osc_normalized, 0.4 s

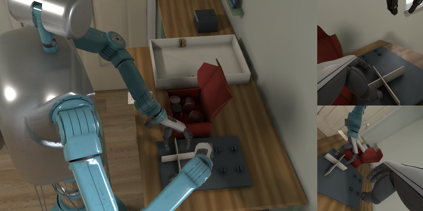R 429 -298 993, 37 6 -93, 50 83 25, 40, tips 15 19 124, 21 74 126, 4 74 125. L 417 -103 850, -5 -38 -92, -96 28 -6, 61, tips 15 -8 125, 21 -84 126, 4 -84 126. Base. Camera -10 -899 2049, 27 63 -73, 92 -38 1

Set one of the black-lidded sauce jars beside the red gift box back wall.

[0.000, 0.000, 0.000, 0.000, 0.000, 0.000, 0.15, 0.000, 0.000, 0.000, 0.000, 0.000, 0.000, 0.000, 0.000, 0.000, 0.165, 0.104, 0.239, 0.016, -0.009, 0.474, -0.37, 0.000, 0.000, 0.000, 0.000, 0.000, 0.000, 0.000, 0.000, 0.000, 0.000, 0.000, 0.000]
